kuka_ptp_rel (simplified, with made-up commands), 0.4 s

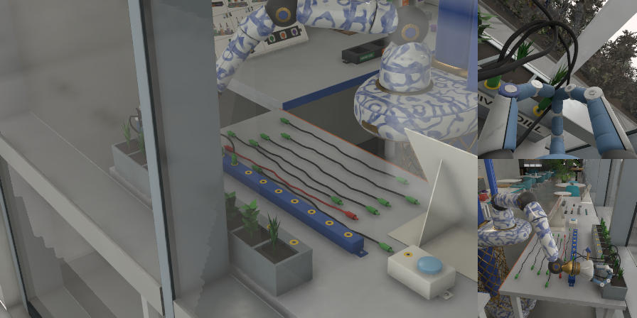R joints 39 74 -3 71 127 61 -67, 727 -338 124, 99 8 -12, 10 -99 12, 2, tips 0 -14 132, 1 2 134, -10 5 132. Torso joints 576. Base. Camera 1569 1372 1013, -50 -73 -47, -81 58 -5

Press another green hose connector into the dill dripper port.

PTP_REL {A1 0.80, A2 -0.66, A3 0.29, A4 1.84, A5 -0.41, A6 1.06, A7 1.09}
GRIP(0.0)
SET_thumb({thumb_x 0.0, thumb_y 4.7, thumb_z -3.0})
SET_index({index_x -4.4, index_y -2.5, index_z -5.0})
SET_middle({middle_x 5.8, middle_y -3.4, middle_z -4.5})
